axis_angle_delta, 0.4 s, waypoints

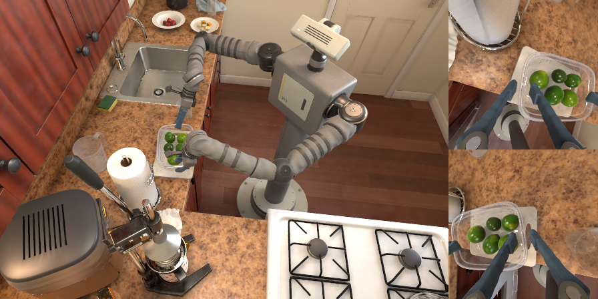R 530 -319 996, 43 2 -90, -50 -82 -26, 30. L 658 -111 996, 19 -39 -90, -50 -83 25, 30. Camera 967 568 2098, -38 -46 -80, -79 61 3

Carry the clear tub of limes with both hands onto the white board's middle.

right position: -6.3 0.1 7.5; rotation: 0.73 0.60 -0.34 0.1; gripper: 6.8
left position: -4.0 4.7 7.6; rotation: 0.71 0.69 -0.15 0.2; gripper: 6.8
